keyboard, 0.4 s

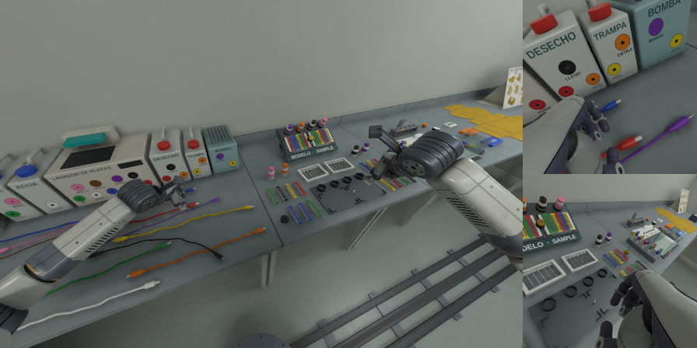R 340 385 397, -22 96 19, 67 0 74, 13, tips 18 27 107, 18 67 107, 6 44 74, -10 40 66, -22 39 60. L -298 543 425, 28 95 11, 36 0 -93, 13, tips 17 -27 106, 17 -66 108, 6 -44 74, -10 -40 66, -22 -39 60. Base. Head 0 43. Camera 580, 0 68 73, 100 0 0

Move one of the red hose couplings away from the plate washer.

L> d11 f35 w5 e1
